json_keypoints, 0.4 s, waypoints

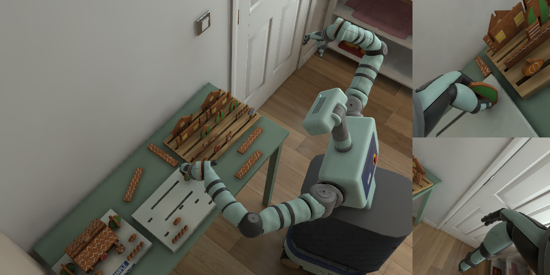R 378 -411 295, 0 0 -100, 87 -50 0, 81, tips 13 -10 103, 18 89 104, 3 90 105. L 694 262 52, 2 -5 -100, -98 21 -3, 4, tips 13 -30 105, 18 -45 106, 4 -47 105. Base. Camera 223 1004 1647, 25 -50 -83, -92 -40 -4
{"right": {"points": [378.1, -411.3, 414.7, 334.7, -385.9, 294.7, 421.8, -436.3, 294.8], "thumb": [12.6, -10.2, 103.3], "index": [17.8, 89.0, 104.3], "middle": [3.4, 89.5, 105.3]}, "left": {"points": [691.9, 267.9, 171.6, 682.3, 264.2, 51.5, 705.5, 259.2, 52.1], "thumb": [13.3, -29.7, 104.8], "index": [17.7, -45.3, 106.1], "middle": [3.9, -46.6, 105.0]}, "base": [0.0, 0.0, 0.000]}

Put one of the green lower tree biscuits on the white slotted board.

{"right": {"points": [378.4, -411.4, 414.7, 335.0, -385.9, 294.7, 422.1, -436.2, 294.6]}, "left": {"points": [691.6, 267.6, 170.1, 681.7, 263.9, 50.0, 705.4, 258.8, 50.6], "thumb": [13.1, -28.6, 104.8], "index": [17.8, -46.3, 106.1], "middle": [3.9, -47.6, 105.0]}, "base": [0.0, -0.1, 0.000]}
